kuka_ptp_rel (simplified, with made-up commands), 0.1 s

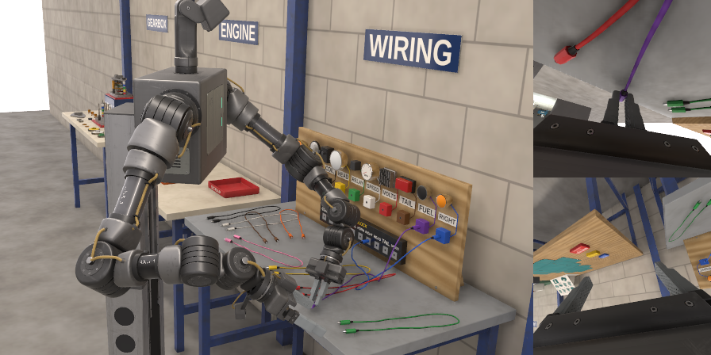R joints -18 37 33 115 -58 -20 52, 448 -475 232, 80 22 -57, -27 96 0, 110. L joints 53 10 -92 57 -52 13 14, 439 -11 31, -28 -57 -77, 89 -45 0, 11. Torso joints 937. Base. Camera 479 -1631 865, -12 96 -27, 99 13 3

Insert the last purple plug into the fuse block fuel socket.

L: PTP_REL {A1 -0.43, A2 2.62, A3 1.79, A4 3.94, A5 0.02, A6 -1.65, A7 2.45}
L: GRIP(0.0)
